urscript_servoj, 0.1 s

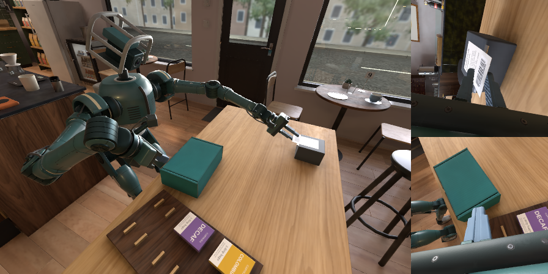R joints 86 57 -51 80 -65 96 -43, 507 -279 208, 17 66 -74, 97 -24 0, 0. L joints 93 22 -106 38 -119 25 -42, 827 283 87, 91 6 -42, -42 -2 -91, 20. Torso joints 277. Base. Camera 830 -595 593, -41 72 -57, 86 51 3
servoj([1.4985, 0.9950, -0.8833, 1.4045, -1.1369, 1.6806, -0.7576]) # right
rq_move(255) # right
servoj([1.6258, 0.3845, -1.8474, 0.6621, -2.0828, 0.4421, -0.7389]) # left
rq_move(209) # left
set_torso([0.277])
set_base([0.000, 0.000, 0.0000])

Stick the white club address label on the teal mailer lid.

servoj([1.6252, 0.3846, -1.8475, 0.6608, -2.0795, 0.4433, -0.7435]) # left
rq_move(254) # left
set_base([0.000, 0.000, 0.0002])
